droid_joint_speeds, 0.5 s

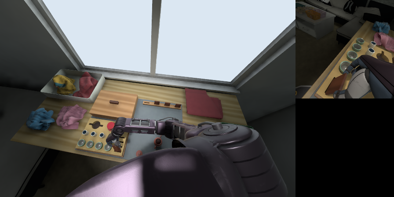R joints 22 10 -67 93 44 -67 7, 262 134 840, -44 -2 -90, 40 89 -22, 25, tips 12 13 105, 12 65 105, 5 38 53, -9 36 47, -19 36 42. Torso joints 804. Base. Head -21 57. Camera 115 -25 1511, 50 -19 -84, -35 -94 0

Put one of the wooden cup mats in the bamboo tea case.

[0.07, -0.05, -0.34, 0.18, -0.55, -0.12, 0.43, 0.87, 0.000, 0.000, 0.000, 0.000, 0.000, 0.000, 0.000, 0.000, 0.000, 0.000, 0.000, 0.000, 0.000, 0.000, 0.000, 0.000, 0.000, 0.000, 0.000, 0.00, 0.00]
